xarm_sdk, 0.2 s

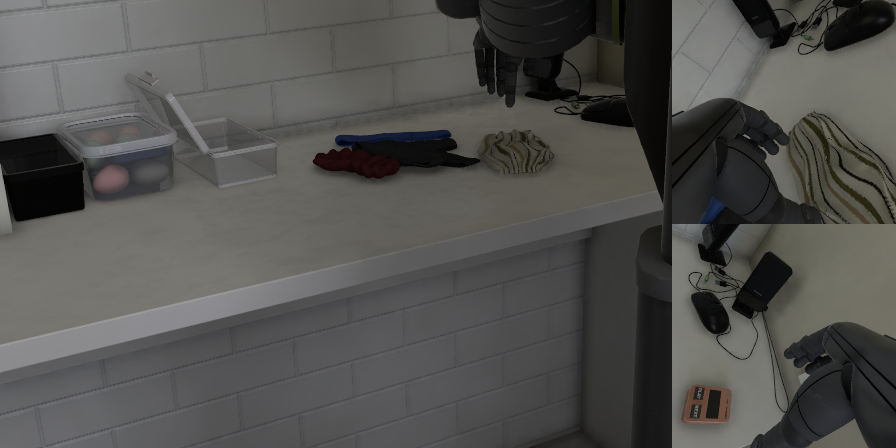R 570 51 250, 0 0 -100, 100 0 0, 81, tips 13 -10 103, 18 89 104, 3 90 105, -11 90 102, -24 88 86. L 563 321 92, 0 0 -100, -98 -21 0, 58, tips 13 -4 105, 18 -75 106, 3 -74 105, -10 -75 102, -23 -75 92. Camera -746 91 374, 88 34 -33, 33 -94 -6
right.set_servo_cartesian([569.6, 51.1, 250.1, -179.9, 0.1, 90.1])
right.set_gripper_position(850)
right.move_thumb(12.5, -10.3, 103.3)
right.move_index(17.8, 89.0, 104.3)
right.move_middle(3.3, 89.6, 105.3)
right.move_ring(-10.6, 89.9, 102.2)
right.move_little(-23.7, 87.8, 85.8)
left.set_servo_cartesian([563.5, 320.6, 91.8, 180.0, -0.1, -77.6])
left.set_gripper_position(612)
left.move_thumb(12.8, -3.9, 104.6)
left.move_index(17.6, -74.9, 105.5)
left.move_middle(3.4, -74.1, 105.3)
left.move_ring(-10.4, -75.2, 102.2)
left.move_little(-22.8, -75.4, 91.5)

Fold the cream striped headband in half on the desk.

right.set_servo_cartesian([570.0, 51.0, 249.8, -179.9, 0.0, 90.0])
left.set_servo_cartesian([572.9, 314.3, 56.8, 179.9, -0.1, -77.6])
left.set_gripper_position(532)
left.move_thumb(12.7, -8.4, 104.6)
left.move_index(17.6, -71.4, 105.5)
left.move_middle(3.4, -71.1, 105.3)
left.move_ring(-10.4, -71.0, 102.2)
left.move_little(-22.8, -72.4, 91.8)
